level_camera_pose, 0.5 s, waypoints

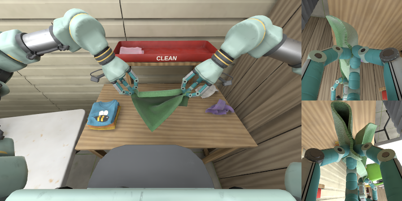R 156 300 317, -45 89 1, -60 -30 -74, 4, tips 0 -11 145, 8 5 144, -9 4 144. L -80 294 317, 40 92 0, -56 25 79, 0, tips 0 8 142, 3 -6 141, -8 2 140. Base. Head 0 48. Camera 640, 0 75 67, 100 0 0
R539575329455589501440470426004t500500500i500500500m500500500 L480574329540592500444525579000t500500500i500500500m500500500 B500500500 E500500

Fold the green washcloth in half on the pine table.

R538575329442581500442459429003t500514492i484491489m517491489 L482558331532595500438521575028t500477484i474519473m530510475
